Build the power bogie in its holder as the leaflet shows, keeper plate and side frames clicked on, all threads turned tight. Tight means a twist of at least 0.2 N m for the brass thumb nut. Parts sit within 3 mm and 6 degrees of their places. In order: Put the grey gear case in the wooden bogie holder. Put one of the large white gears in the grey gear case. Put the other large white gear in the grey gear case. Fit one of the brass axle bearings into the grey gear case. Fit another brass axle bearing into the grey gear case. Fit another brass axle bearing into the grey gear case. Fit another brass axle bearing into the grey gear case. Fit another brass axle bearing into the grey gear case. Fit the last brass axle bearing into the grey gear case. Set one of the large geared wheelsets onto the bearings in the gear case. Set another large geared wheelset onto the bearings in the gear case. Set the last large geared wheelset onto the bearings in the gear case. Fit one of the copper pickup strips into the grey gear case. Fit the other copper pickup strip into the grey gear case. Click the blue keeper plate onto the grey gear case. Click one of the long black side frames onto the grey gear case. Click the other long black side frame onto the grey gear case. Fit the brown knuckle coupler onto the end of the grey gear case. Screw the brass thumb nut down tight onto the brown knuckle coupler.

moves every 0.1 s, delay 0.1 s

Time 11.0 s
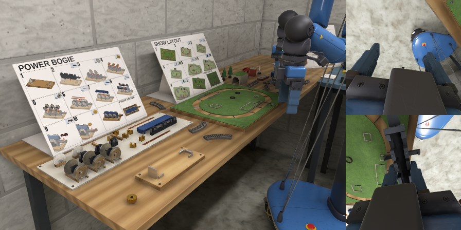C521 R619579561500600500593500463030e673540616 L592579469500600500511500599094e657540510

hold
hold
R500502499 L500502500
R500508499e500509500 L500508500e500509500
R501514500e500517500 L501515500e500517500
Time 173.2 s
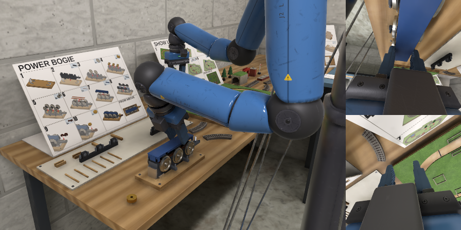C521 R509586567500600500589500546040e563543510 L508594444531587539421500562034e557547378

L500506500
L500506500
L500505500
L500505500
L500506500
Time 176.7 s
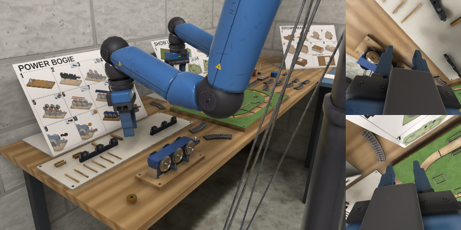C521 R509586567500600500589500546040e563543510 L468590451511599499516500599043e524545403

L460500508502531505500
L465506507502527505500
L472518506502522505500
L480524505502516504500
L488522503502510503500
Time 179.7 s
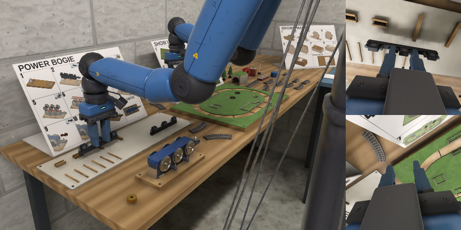C521 R509586567500600500589500546040e563543510 L449600455500600500562500578032e514541408

L518467494
L527482490
L536493486
L544498483
L551500480
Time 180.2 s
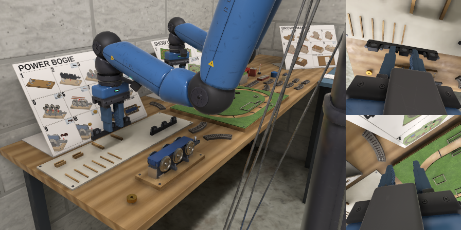C521 R509586567500600500589500546040e563543510 L466588449499600500562500578032e527546400

L555500479
L556500478
L555500478
L552501480
L547501482
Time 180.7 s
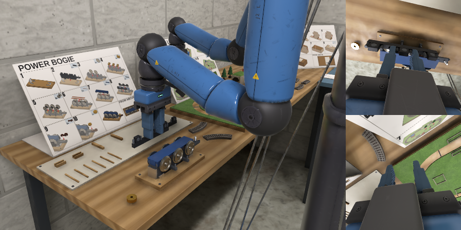C521 R509586567500600500589500546040e563543510 L493588438499600500562500578032e546548385

L539501485
L530500488
L520500492
L512503496
L506515499
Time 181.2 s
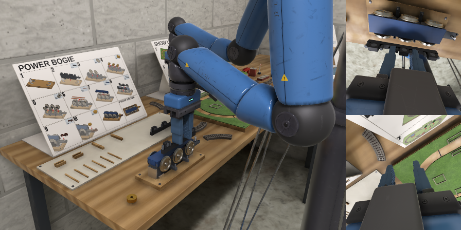C521 R509586567500600500589500546040e563543510 L510588431500600500562500578032e557545368

L501527500
L500525500
L500517499
L500509499
hold
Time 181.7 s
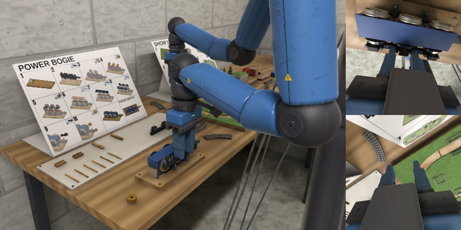C521 R509586567500600500589500546040e563543510 L511599431500600500562500578032e558545367

hold
hold
L501500500
L501502500
L500504500500500499500
L500504500
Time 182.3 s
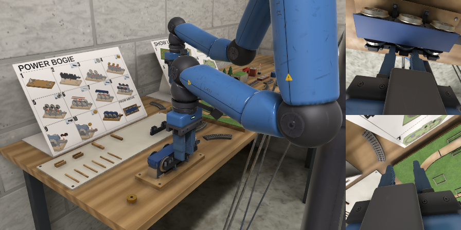C521 R509586567500600500589500546040e563543510 L511600431500600500562500578032e558545367

L500504501500500500500
L500505500
L500505500
L500505500
L500505500
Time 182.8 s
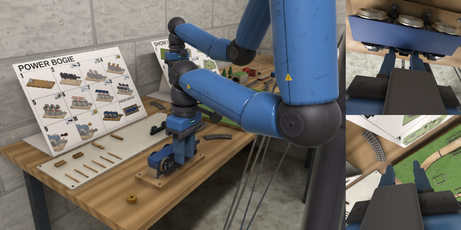C521 R509586567500600500589500546040e563543510 L511602431501600500562500578032e558545367

L500507500
L500509500
L500511500
L499500501500500500500
hold
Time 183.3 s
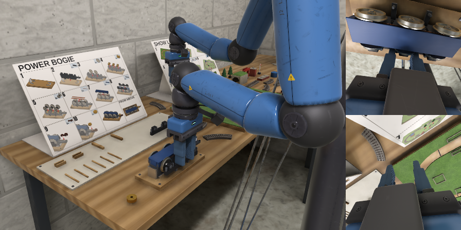C521 R509586567500600500589500546040e563543510 L511603431499600500562500578032e558545367

hold
hold
hold
hold
L499500501500500500510
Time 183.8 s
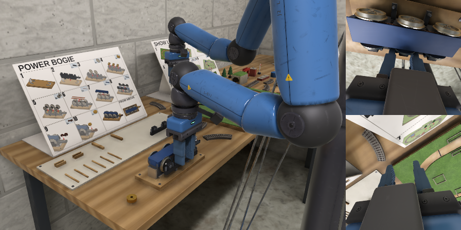C521 R509586567500600500589500546040e563543510 L511603431500600500562500578032e558545367

L499500501500500500507
hold
hold
hold
hold
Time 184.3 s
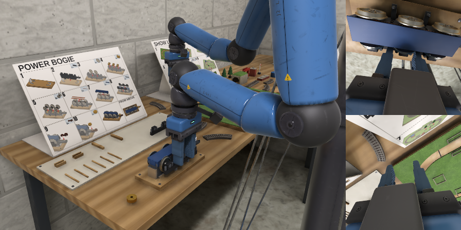C521 R509586567500600500589500546040e563543510 L511603431500600500562500578039e558545367

hold
L500491499
L500478500
L500472503
L499474508
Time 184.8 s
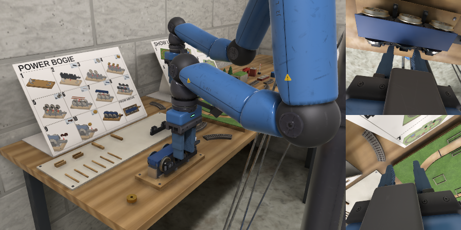C521 R509586567500600500589500546040e563543510 L511595432500600500562500578039e558545368

L496483517
L493494527500500500503
L491500538
L488500548
L486499556
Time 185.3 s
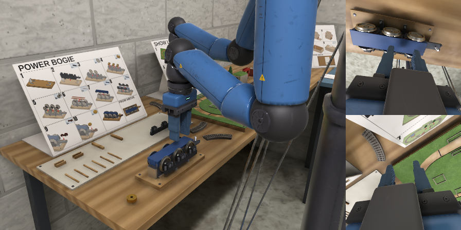C521 R509586567500600500589500546040e563543510 L507591449500600500562500578039e547548382

L486499562
L485500564
L485500564
L486499561
L487499557
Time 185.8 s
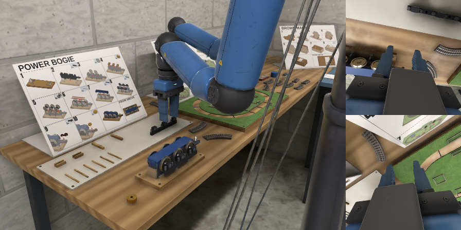C521 R509586567500600500589500546040e563543510 L499591483500600499562501578042e532544412

L488508548
L490520538
L494523526
L497519515
L498512507
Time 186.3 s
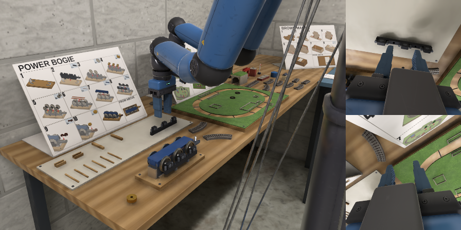C521 R509586567500600500589500546040e563543510 L495599502500600499562500578042e526536429

hold
hold
hold
hold
L500506500
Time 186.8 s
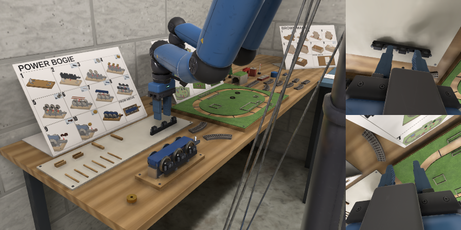C521 R509586567500600500589500546040e563543510 L495601503500600500562500578042e526536430

L500512500
L500513500
L500512499
L500510499
L500507500500500500483
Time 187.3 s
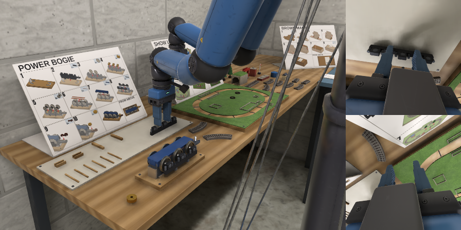C521 R509586567500600500589500546040e563543510 L495607503500600500562500578042e525535430

L500504500
hold
hold
hold
hold
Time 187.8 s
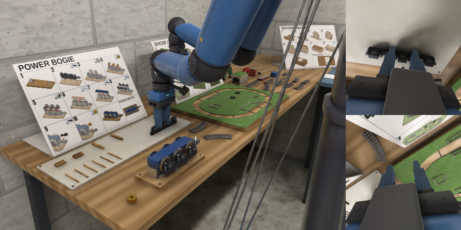C521 R509586567500600500589500546040e563543510 L495608503500600500562500578032e525535430

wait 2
L500500500501500500490
hold
L500497499500500500500
L500486495
L500473490
L501462480
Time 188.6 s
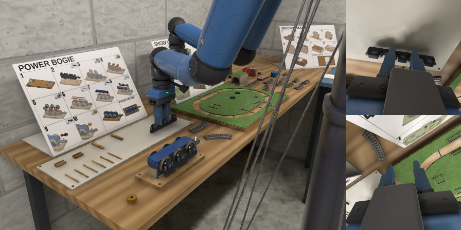C521 R509586567500600500589500546040e563543510 L494604501500600500562500578032e526536429

L501458469
L501469456
L501485447
L501495439
L500499436
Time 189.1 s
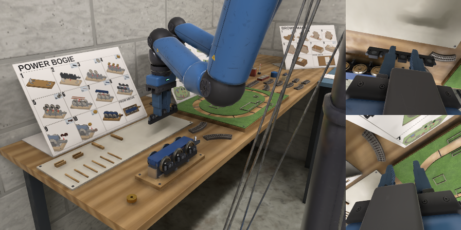C521 R509586567500600500589500546040e563543510 L495589480500600501562499578032e531544412

L500501438
L501501443
L501500453
L501500464
L500501475
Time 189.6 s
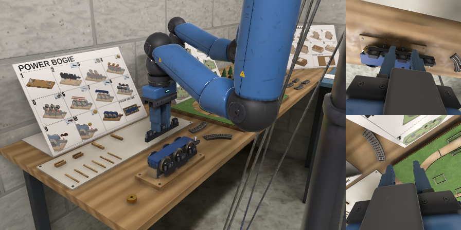C521 R509586567500600500589500546040e563543510 L495588450500600501562499578032e542548389

L500503485
L500513494
L500524498
L500524499
L500517500
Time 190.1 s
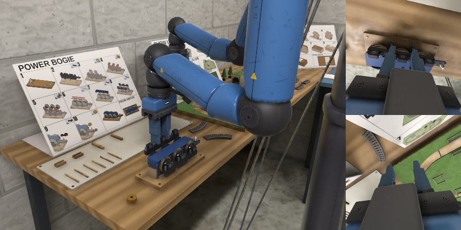C521 R509586567500600500589500546040e563543510 L495596444500600500562500578032e546548384

L500508500
hold
L500500500
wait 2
L501501500
L501503500
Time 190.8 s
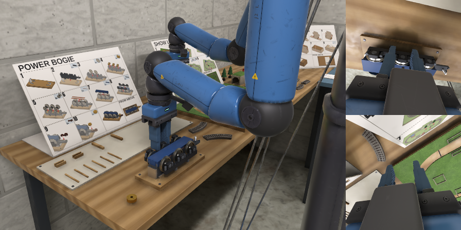C521 R509586567500600500589500546040e563543510 L495599444500600500562500578032e546548384

L500504500
L500504500
L500505500
L500506500
L500505500
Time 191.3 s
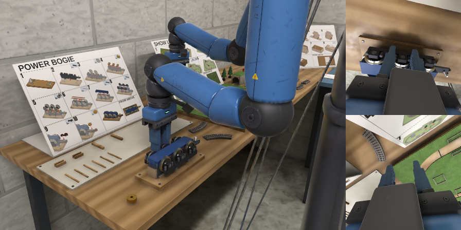C521 R509586567500600500589500546040e563543510 L495601444500600500562500578032e546548384

L500505500
L500506500
L500508500
L501510499
L501511499
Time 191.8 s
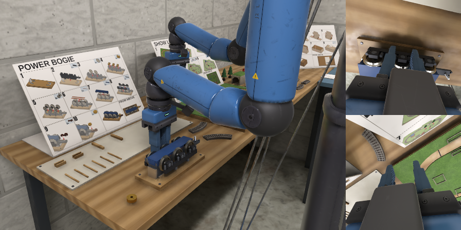C521 R509586567500600500589500546040e563543510 L494603444500600500562500578032e546548384

L500500500
L501499499
hold
hold
hold
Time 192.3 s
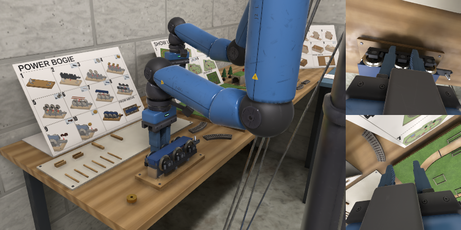C521 R509586567500600500589500546040e563543510 L494603444500600500562500578032e546548383

hold
L501500500500500499510
L501500499500501499507
hold
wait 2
R503502501
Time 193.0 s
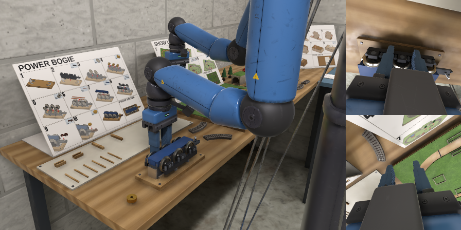C521 R509586567500600500589500546040e563543510 L495603444500600500563500578038e547548383

R507504502500500500488 L500499500
R515504505 L500489500
R523503508 L500476500
R533501511 L499474497
R540500514 L498479492
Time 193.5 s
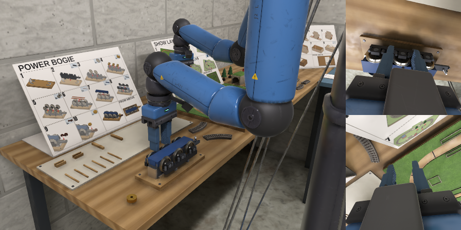C521 R515588569500600500589500546029e566544509 L495598444500600500563499578039e546548384

R546500516 L496488484
R550500517 L493496475
R551499517 L491499465
R551499517 L488499458
R551500518 L487499455
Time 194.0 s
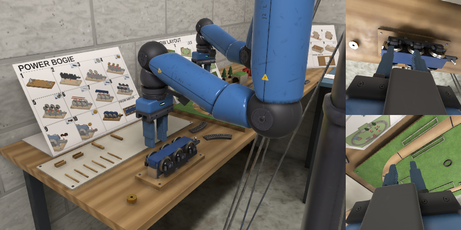C521 R541588578499600500589501546028e575546507 L491592433501600501563499578039e550548381

R552500518500501499500 L487498455
R552500518500512499500 L488494461
R551500519500526499500 L491491470
R551500519501533499500 L494490480499500501500
R551500519501536499500 L496490487
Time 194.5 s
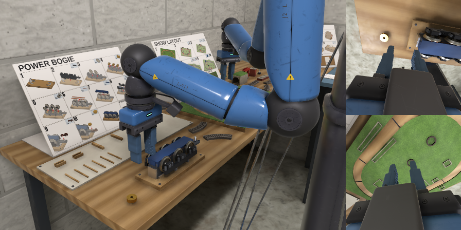C521 R572588588500600499597501522028e582545511 L485589410501600501563499578039e557547382

R552500518500537500500 L497493493
R552499518500537500500
R551499518500537499500
R551499518500536499500
R551500519500536499500
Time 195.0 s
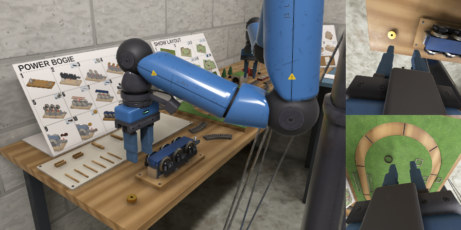C521 R598588597499600500592501460028e588542519 L484586408500600500563500578039e557547382

R551500518500536499500
R548499517501534499500
R544499515501531499500
R536499512500526500500
R528500510500520500500
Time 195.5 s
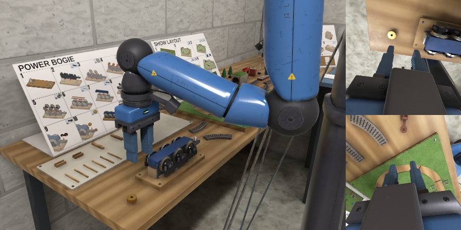C521 R625588606500600500548500412028e599536530 L484586408500600500563500578039e557547382

R519509507500513499500
R511519504500508499500
R505529501501504500500
R502535501501501500500
R500530500
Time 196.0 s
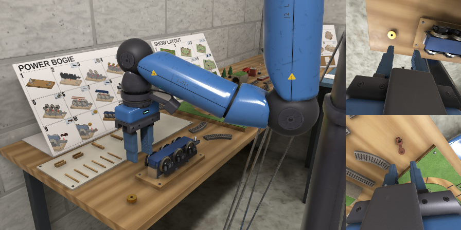C521 R635596609500600500526500403028e605531536 L484586408500600500563500578039e557547382

R499520500
R499510500
hold
hold
R500500499
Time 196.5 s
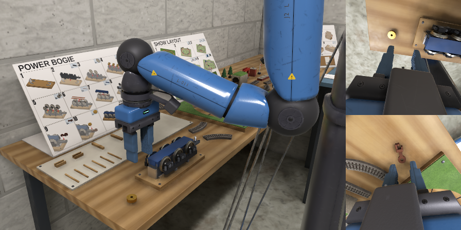C521 R635606609500600500526500403028e605530537 L484586408500600500563500578039e557547382

hold
R501504501
R502509503500501500500
R502511502
R501511501
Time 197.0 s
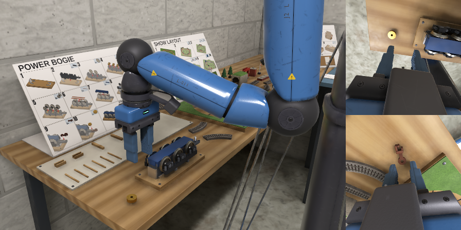C521 R635608610500600500525500403028e606529538 L484586408500600500563500578039e557547382

R500509500
R500506500500500500485
R500503500
hold
hold
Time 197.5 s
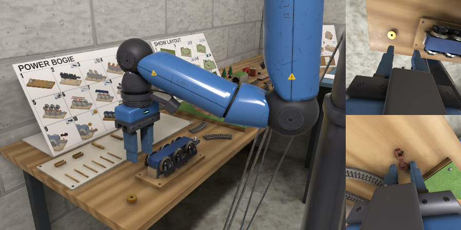C521 R636612610500600500525500403028e607528540 L484586408500600500563500578039e557547382

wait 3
R500500500500500500493
R500500500500500500504
hold
R500498500
R500487500
R500474500
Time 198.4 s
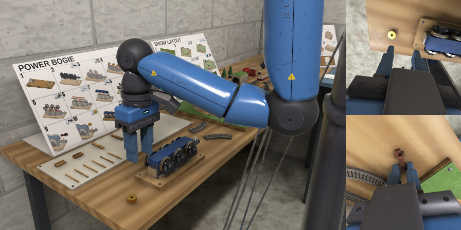C521 R636612610500600500525500403017e606528539 L484586408500600500563500578039e557547382

R500463500
R499457499
R496459497
R491467495
R482480492500498500500
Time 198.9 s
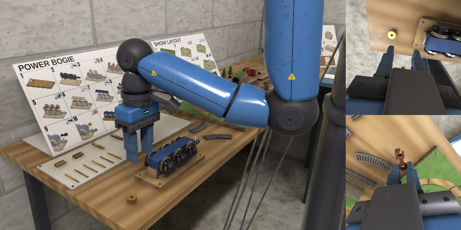C521 R635593610500600500525500403017e604532535 L484586408500600500563500578039e557547382

R473493488500497500500
R463500482499497500500
R455500477499496500500
R448500473500494500500
R444500469500494501500
